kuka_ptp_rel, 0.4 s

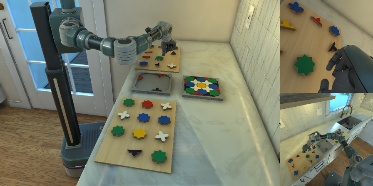R joints 87 45 -85 93 94 -57 -10, 590 -79 57, -1 0 -100, 56 83 -1, 10, tips 17 29 107, 17 65 108, 7 43 74, -10 40 66, -21 39 60. Torso joints 664. Base. Camera 246 -1253 610, 13 81 -57, 99 -16 -1

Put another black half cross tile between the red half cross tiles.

PTP_REL {A1 -0.24, A2 -14.39, A3 -0.19, A4 -15.62, A5 -4.05, A6 1.09, A7 4.57}
GRIP(10.2)
